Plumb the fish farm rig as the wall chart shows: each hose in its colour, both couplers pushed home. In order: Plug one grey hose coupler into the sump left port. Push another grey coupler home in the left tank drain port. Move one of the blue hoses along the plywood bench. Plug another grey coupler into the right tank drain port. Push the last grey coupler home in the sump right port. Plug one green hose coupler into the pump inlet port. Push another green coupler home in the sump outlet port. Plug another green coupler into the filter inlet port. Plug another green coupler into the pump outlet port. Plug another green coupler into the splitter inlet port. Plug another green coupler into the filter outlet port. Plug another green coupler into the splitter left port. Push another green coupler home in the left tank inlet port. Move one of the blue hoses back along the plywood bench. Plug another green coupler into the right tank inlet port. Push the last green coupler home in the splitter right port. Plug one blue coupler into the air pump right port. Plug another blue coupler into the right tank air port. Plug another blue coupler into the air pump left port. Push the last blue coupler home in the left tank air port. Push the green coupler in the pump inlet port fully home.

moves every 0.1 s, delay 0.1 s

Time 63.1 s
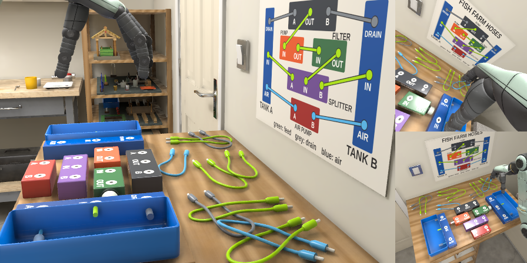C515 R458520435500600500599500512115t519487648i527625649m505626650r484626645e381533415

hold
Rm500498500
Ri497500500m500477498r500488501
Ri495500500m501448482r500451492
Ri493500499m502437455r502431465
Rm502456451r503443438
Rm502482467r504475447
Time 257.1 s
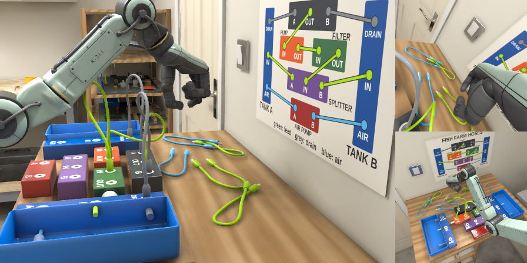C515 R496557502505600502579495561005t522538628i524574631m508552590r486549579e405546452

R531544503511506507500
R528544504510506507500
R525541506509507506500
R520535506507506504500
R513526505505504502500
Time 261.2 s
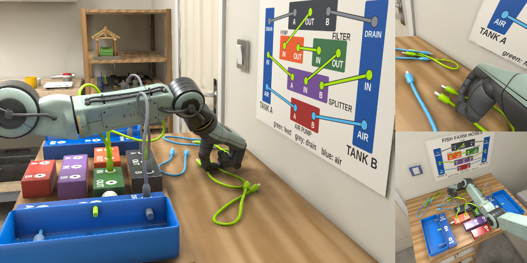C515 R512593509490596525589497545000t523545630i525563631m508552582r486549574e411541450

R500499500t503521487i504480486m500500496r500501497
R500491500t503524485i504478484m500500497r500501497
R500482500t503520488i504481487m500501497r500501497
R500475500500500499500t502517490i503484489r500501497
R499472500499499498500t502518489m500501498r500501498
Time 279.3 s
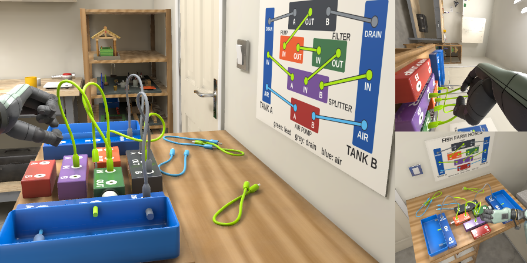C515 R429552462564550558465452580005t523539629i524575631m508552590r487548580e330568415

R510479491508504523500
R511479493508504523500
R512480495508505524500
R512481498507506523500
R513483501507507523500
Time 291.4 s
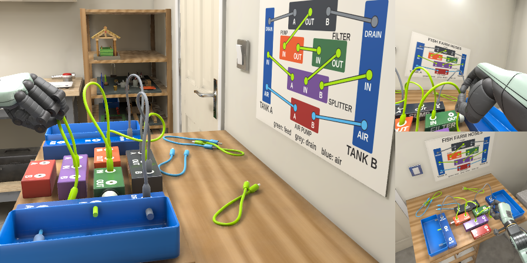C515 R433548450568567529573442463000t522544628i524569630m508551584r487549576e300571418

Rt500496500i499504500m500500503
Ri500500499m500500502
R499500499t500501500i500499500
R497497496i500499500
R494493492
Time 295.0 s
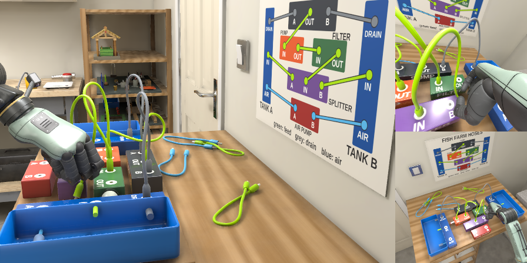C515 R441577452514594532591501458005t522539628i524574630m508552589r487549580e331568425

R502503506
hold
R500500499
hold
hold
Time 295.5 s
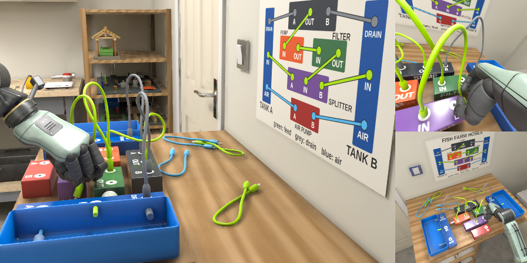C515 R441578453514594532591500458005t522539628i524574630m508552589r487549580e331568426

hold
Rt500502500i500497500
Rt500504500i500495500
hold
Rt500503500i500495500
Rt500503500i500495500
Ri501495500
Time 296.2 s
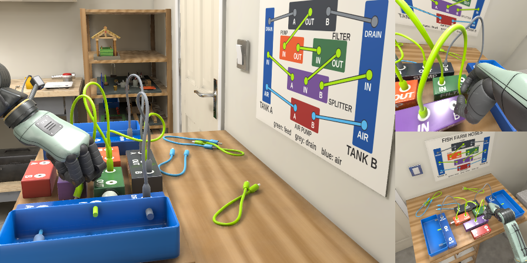C515 R441578453514594532591500458000t522543629i524568631m508552589r487549580e331568426

Rt500503500i501495500
Rt500504500i501495499
Ri500495499
Rt500500499i500499499
Rt501510495i502490494m500500498r500500498
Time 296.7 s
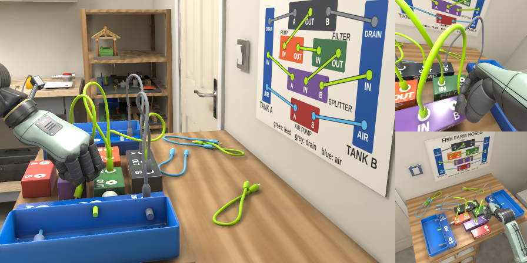C515 R441578453514594532591500458000t522545630i525564632m508552589r487549580e331568426

Rt503519489i504482488m500500496r500500496
Rt504526484i506476483
Rm500500496r500500497
R500495500i506477482m500500496r500500497
R500486500i506476481m500500496r500500497
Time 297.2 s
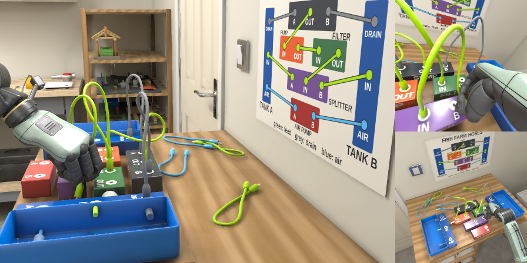C515 R441578453514594532591501458000t522546630i525563632m508552584r487549575e331568426

R500478500m500500496r500501497
R500473501m500500496r500501497
R502477500503502499500t504526482m500500496r500501497
R506485498509506497500m500501497r500501497
R510493496513510495500r500501497
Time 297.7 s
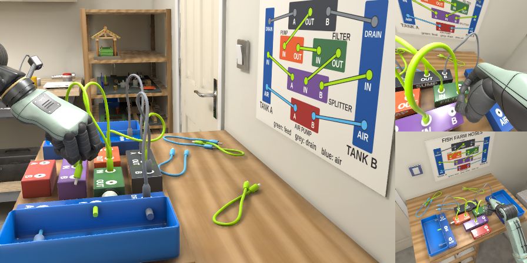C515 R442567453516593533590500457000t522546630i525563632m509552578r487550570e336566427

R515495495516513494500m500501498r500501498
R519496494518514493500r500501499
R521496494518514493500
R519496495517513493500
R515496496516512493500
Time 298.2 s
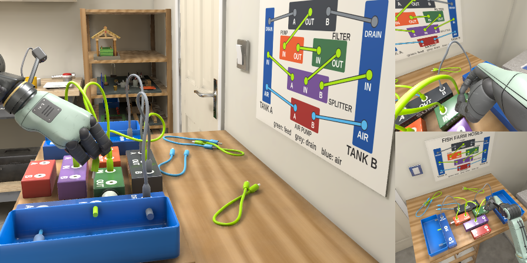C515 R453563451538574555576509436000t522546630i525563632m509554575r486551567e334567424

R510499497513510494500
R504503498508506496500
R501504499504503498500
R500502500
hold
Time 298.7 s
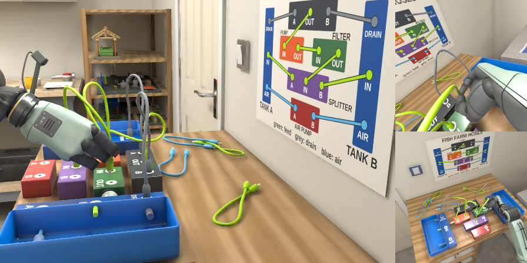C515 R457563450550561561569515429000t522546630i525563632m509554575r486552567e330568424

hold
R500502500501499498500
R499504499501499497500
R499504499501499496500
R499504499501498496500
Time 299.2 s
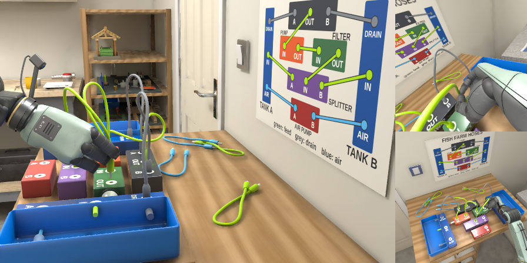C515 R457564450552559562570513430000t522546630i525563632m509554575r486552567e327569423

R499506499500499497500
R500506499500500498500
R500508500
R500510500
R500512500
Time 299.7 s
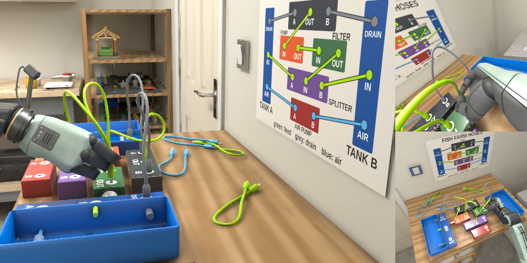C515 R457567450553556563571510431000t522546630i525563632m509554575r486552567e324569422

R499515500
R500516500
R500517500
R500515501
R500510501
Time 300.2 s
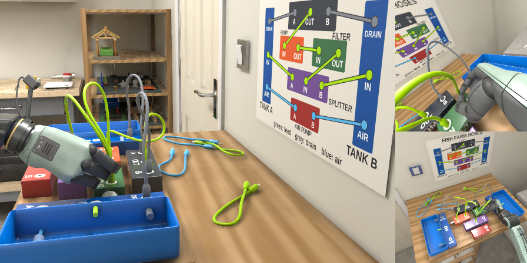C515 R457571450554555564572510431000t522546629i525563631m509554575r486552567e322570422

R500504501t504526483
R501498501
R501499501
hold
hold
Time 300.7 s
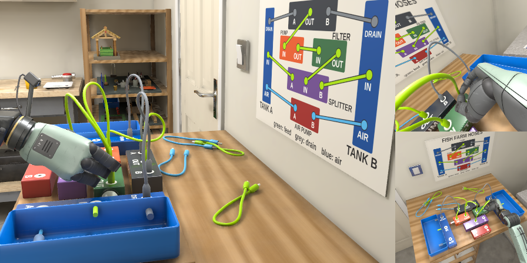C515 R457570450553556563571510431000t522546629i525563631m509554575r486552567e323570422

R500500500500500500500
hold
hold
hold
R500500500
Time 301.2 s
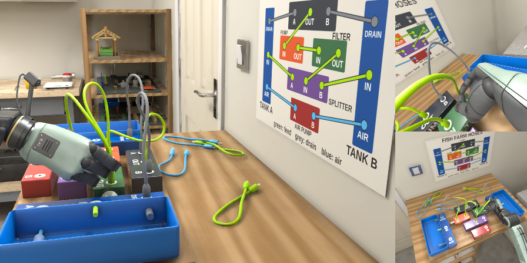C515 R457569450553556563571510431000t522546630i525563631m509554575r486552567e323570422

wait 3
Rt504525483i505477482m500500501
R500501500t503518488i504485488m500500504r500499503
R500502501t501503496i500500496m499499510r500497508
Rt500494499i499510499r500499508
Rt500492500i499511500r500499507
Rt500492501i499510501m500500503r500499505
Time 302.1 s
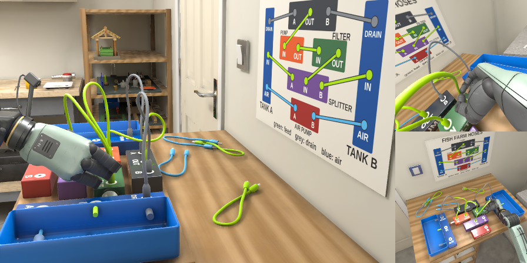C515 R456570450553556563571510431002t522541628i524572630m508553585r487549576e323570422

R501500499500499500500t500497501i499503501m500500503
hold
R500499500i500499500m500500503
Rm500500502
hold
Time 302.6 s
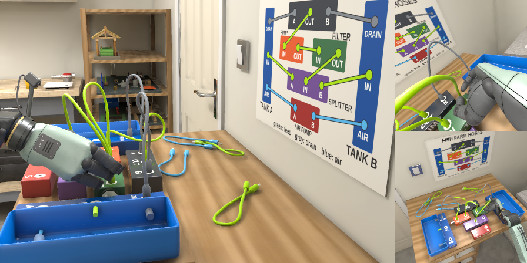C515 R457570450553556564572511431006t522538629i524575631m508552589r487548579e323570422

hold
R500499499
hold
R499499498
R495499494
R492497490
R489493487
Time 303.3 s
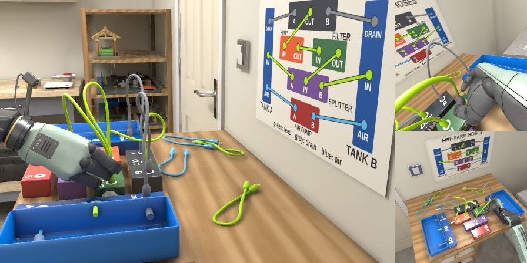C515 R455569448553556564572510431006t522538629i524575631m508552589r487548579e321570421

R492488484499498501500
R508481480495494503500
R525475477492491504500
R536474475492490504500
R540473476493490503500
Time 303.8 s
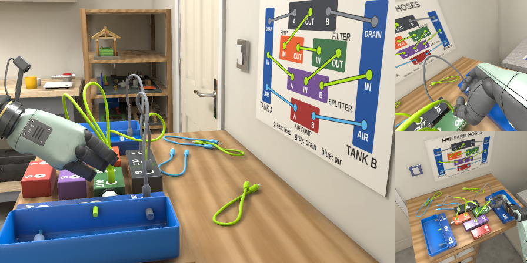C515 R459560437544563564578508438006t522538629i524575631m508552589r487548579e337566418

R541473480493490503500
R542474485493491503500
R545478492492491503500
R548481500492491502500
R545487516491492502500
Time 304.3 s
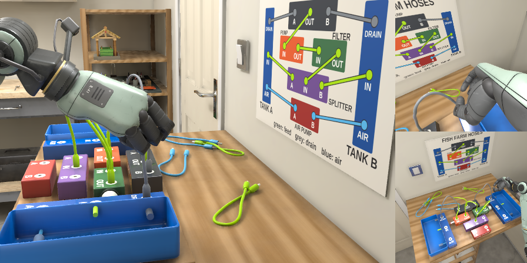C515 R483547429527574562588506453006t522538629i524575631m508552589r487548579e369549413

R539493531490492501500
R525501541490492500500
R510506545490493499500
R502508538492495498500
R498507527495497498500
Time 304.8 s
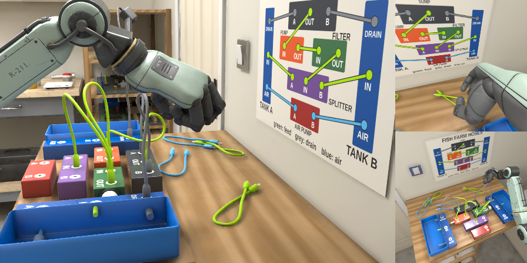C515 R497546447517584551595501468006t522538629i524575631m508552589r487548579e380538422

R498504513
R499501504499500499500
hold
hold
hold
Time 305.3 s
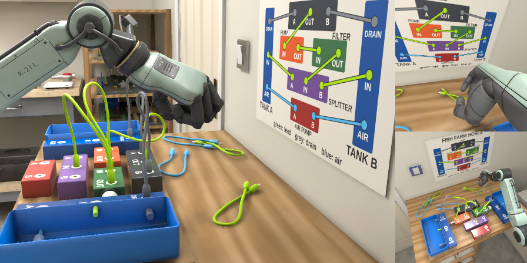C515 R497548452517586548595498469006t522538629i524575631m508552589r487548579e379539424

B507500500
B521500500
B534500500
B541500500
B543500499
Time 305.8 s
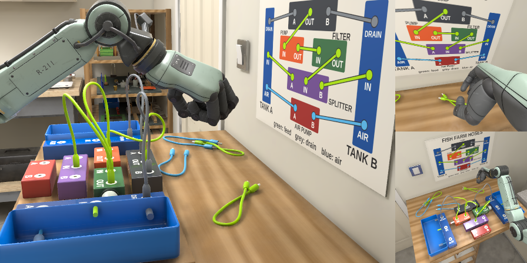C515 R509548455517586548595498469006t522538629i524575631m508552589r487548579e392539427

R500500500 B538500499
B526500500
B512500500
hold
hold
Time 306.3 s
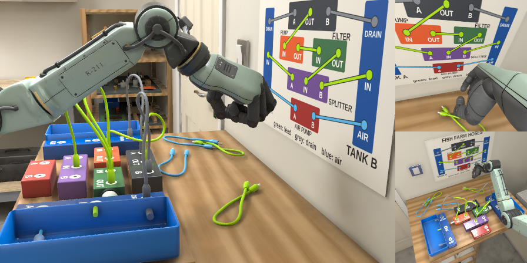C515 R521548457517586548595498469006t522538629i524575631m508552589r487548579e404539430

hold
hold
hold
hold
hold
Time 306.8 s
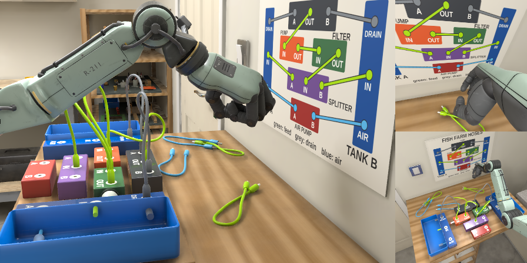C515 R521548457517586548595498469006t522538629i524575631m508552589r487548579e404539430

R501509500499499500500
R505521501499498500500
R508533502498497501500
R509540501497496501500
R509542502497496500500
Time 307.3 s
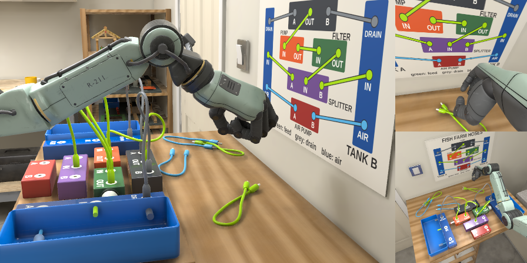C515 R524561457514588546597498474006t522538629i524575631m508552589r487548579e404539430

R508539501497497499500
R506530501498497499500
R504521501499498500500
R502511500
hold
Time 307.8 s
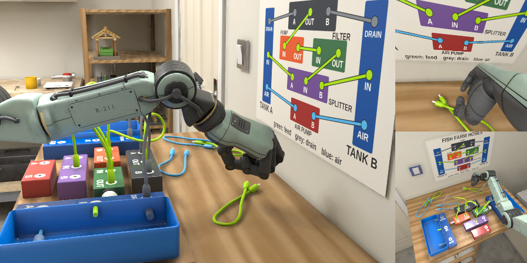C515 R527576458511589544598498479006t522538629i524575631m508552589r487548579e405538430

hold
hold
R498506508499500500500
R497514515498499500500
R496519518
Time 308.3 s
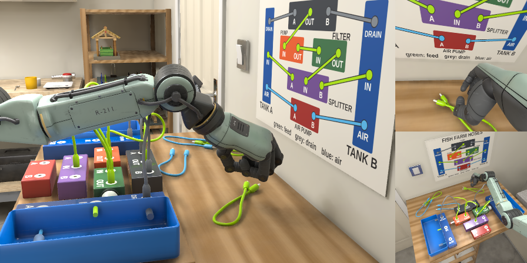C515 R526578460512589543598497479006t522538629i524575631m508552589r487548579e404539431

R496521516499499500500
R497522511498499500500
R499520505
R499516502
R499512501
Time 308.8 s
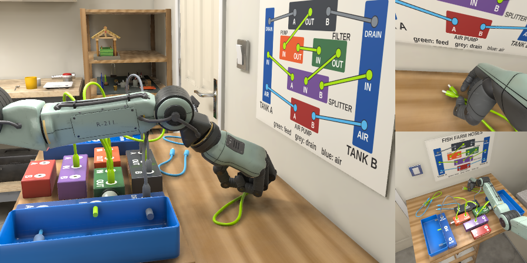C515 R525590466511591541598497481006t522538629i524575631m508552589r487548579e403540434

R500507500
hold
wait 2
Rt500501500i500498500
Rt500504500i500495500
hold
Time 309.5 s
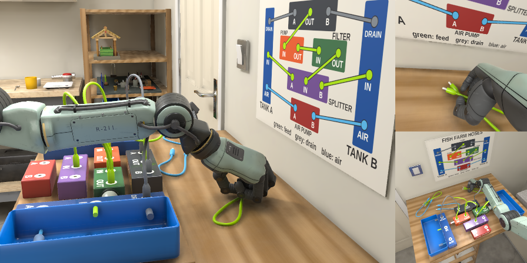C515 R525592466511590541598497481006t522538629i524574631m508552589r487548579e403540434

Rt500504500i501495500
Rt500503500i501495500
Rt500503500i501495500
Rt500504500i500495500
Rt500504499i500495499
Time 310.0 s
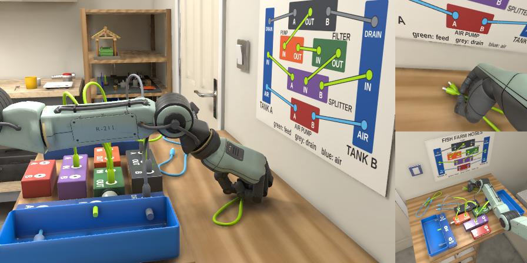C515 R525592466511590541598497481000t522544629i525566631m508552589r487548579e403540434

Rt500505499i501494498
Rt500502499i500497499
Rt501510494i502490494m500500498r500500499
Rt503519488i504482487m500500496r500500497
Rt505526483i506476482r500500496
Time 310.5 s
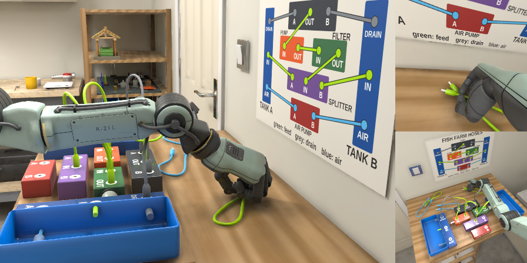C515 R525592466511590541598497481000t522545629i525564631m508552588r487548579e403540434

Rm500500496r500500496
Rt504526483m500500496r500500497
Rm500500496r500500497
Rm500500496r500501497
R500498500m500500496r500501497
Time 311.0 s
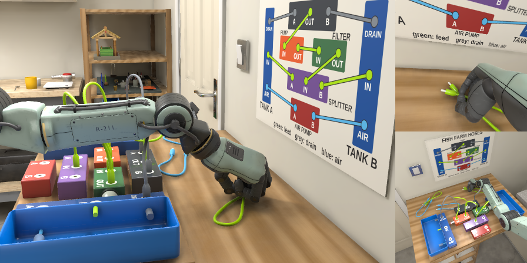C515 R525592466511590541598497481000t522546629i525564631m508552582r487548573e403540434

R500490500m500500496r500501497
R500480500m500501497r500501497
R500473500498499499500m500501498
R500469500497498498500r500501498
R500467497494497495500m500501499r500502499
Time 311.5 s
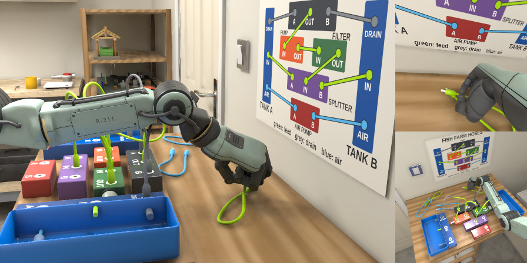C515 R525584466512591540598496481000t522546629i525564631m508553577r487550569e403540434

R499465493491496493500
R498464490489495492500
R498463489488495491500
R498465490488497491500
R498466491488497491500
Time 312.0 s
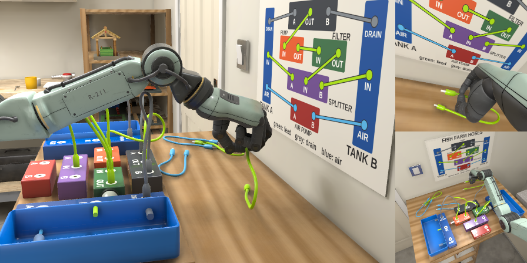C515 R525563460524594523597478491000t522546629i525564631m508554576r487552568e400543435

R498467492487497491500
R497467493487498490500
R496468494487498490500
R495470496487498491500
R492472500487498492500
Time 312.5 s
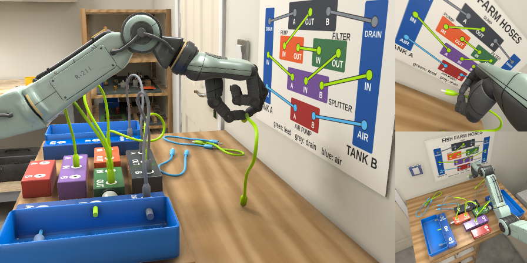C515 R524544455541591501591459504000t522546629i525564631m508554576r487552568e398544437

R487474505487498493500
R481475512486497496500
R475476520485495499500
R471478525484495500500
R469480528484495500500
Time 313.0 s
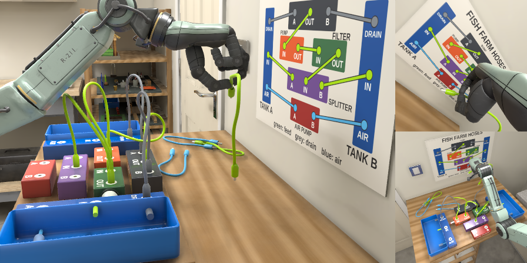C515 R514529461550585481586454522000t522546629i525564631m508554576r487552568e394546444

R468482531485495500500
R467483532485495500500
R465484534485494500500
R464485535485494500500
R463486536485495501500
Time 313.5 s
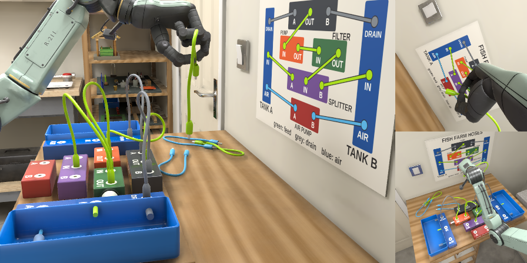C515 R495519477554575463582462543000t522546629i525564632m508554576r487552568e387547457

R462488538485495501500
R462490539486495500500
R461492539487495500500
R460494538487495501500
R460495536488495501500
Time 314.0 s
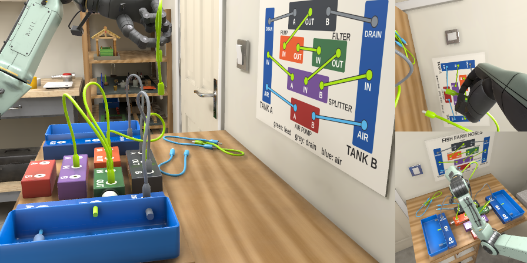C515 R474512498559563450576476560000t522546629i525564632m508554576r487552568e377547471

R459497535489495500500
R457500533489495500500
R455502532489495500500
R455502531489495500500
R455504529488494500500
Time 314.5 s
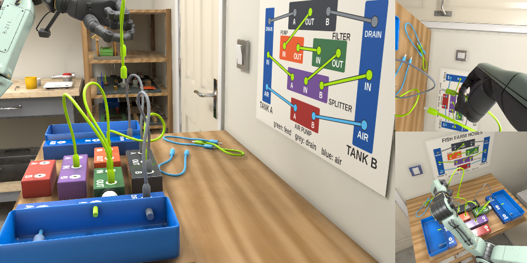C515 R450511516565550444570490571000t522546629i525564632m508554576r487552568e363548481

R457504526487494500500
R468504519488495500500
R480505512490496500500
R491510505494498501500
R498513501498499501500
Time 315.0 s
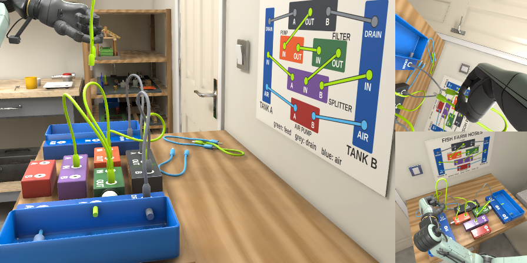C515 R433513527571538441562505578000t522546629i525564632m508554576r487552568e353550483

R501509500
R501503500
hold
hold
hold
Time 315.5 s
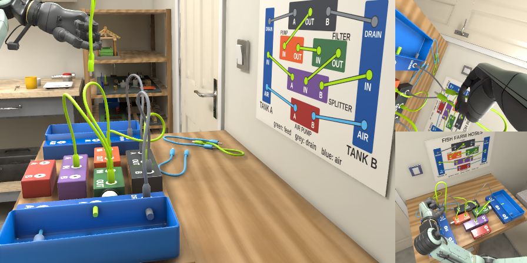C515 R433516527571537441562506578000t522546629i525564632m508554576r487552568e352551482

hold
hold
hold
hold
hold
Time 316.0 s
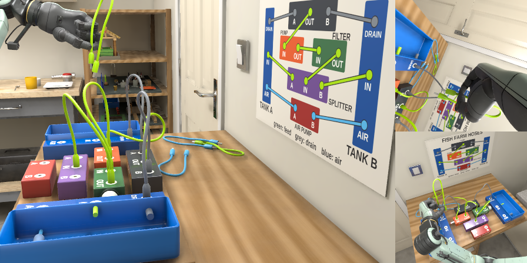C515 R433516527571538441562506578000t522546629i525564632m508554576r487552568e353551482

hold
hold
hold
hold
hold
